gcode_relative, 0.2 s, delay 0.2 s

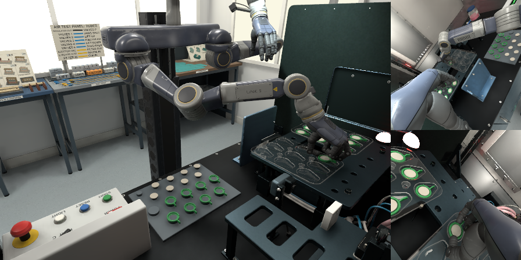R 696 89 938, 0 0 -100, 93 37 0, 17, tips 17 24 107, 17 68 108, 6 45 62, -10 43 56, -22 41 51. L 310 212 1175, 0 0 -100, -89 47 0, 96, tips 15 12 123, 21 -106 124, 4 -106 125, -13 -107 122, -28 -104 102. Base. Camera 937 -563 1323, -72 54 -44, 60 80 0

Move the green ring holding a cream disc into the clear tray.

T1 G91 G1 X0.8 Y-0.1 Z5.0 A0.0 B0.0 C0.0 S21.4
T1 M100 (thumb) 0.0 -1.1 -0.1
T1 M100 (index) 0.1 1.1 0.2
T1 M100 (middle) 0.0 0.0 1.1
T1 M100 (ring) 0.2 0.2 1.1
